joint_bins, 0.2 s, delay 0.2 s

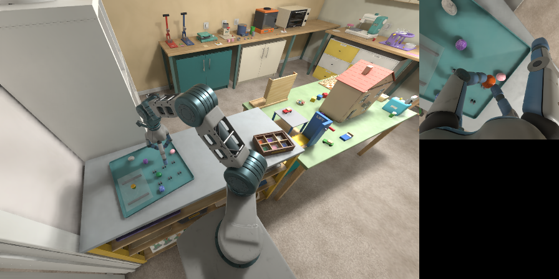R joints 33 -64 37 86 3 53 122, 603 139 905, 7 1 -100, -6 -100 -1, 19, tips 0 -20 157, 112 0 148, 0 18 158, -108 0 150. Torso joints 595. Base. Head -25 49. Camera 12 131 1565, 60 -28 -75, -43 -91 0

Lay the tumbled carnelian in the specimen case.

154 106 104 168 138 89 136 7 128 128 128 127 128 129 128 128 128 128 128 128 128 128 128 128 128 128
